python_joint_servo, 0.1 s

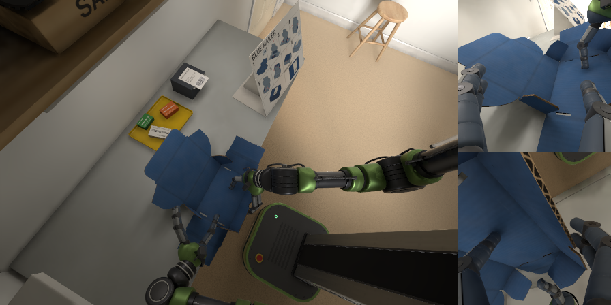R joints -30 -10 102 -20 -58 -109, 430 -2 826, 7 40 -92, -90 42 11, 96, tips 0 -57 145, 12 56 146, -12 56 146. L joints 18 15 59 58 -111 -48, 539 132 897, 41 -91 -10, -82 -32 -48, 126, tips 0 75 145, 12 -74 147, -12 -74 147. Torso joints 696. Base. Camera 470 178 1617, 10 -38 -92, -89 -45 9
right.servo_j([-0.530, -0.177, 1.785, -0.352, -1.009, -1.909])
right.gripper.move(0.096)
right.move_thumb(0.000, -0.057, 0.145)
right.move_index(0.012, 0.056, 0.146)
right.move_middle(-0.012, 0.056, 0.146)
left.servo_j([0.306, 0.255, 1.030, 1.007, -1.930, -0.831])
left.gripper.move(0.126)
left.move_thumb(0.000, 0.075, 0.145)
left.move_index(0.012, -0.074, 0.147)
left.move_middle(-0.012, -0.074, 0.147)
torso.move(0.696)
base.move(0.000, 0.000, 0.000)

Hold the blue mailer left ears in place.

right.servo_j([-0.503, -0.157, 1.744, -0.292, -1.017, -1.949])
right.gripper.move(0.105)
right.move_thumb(0.000, -0.067, 0.144)
right.move_middle(-0.012, 0.056, 0.147)
left.servo_j([0.297, 0.256, 0.980, 1.133, -1.952, -0.645])
left.move_thumb(0.000, 0.075, 0.146)
torso.move(0.695)
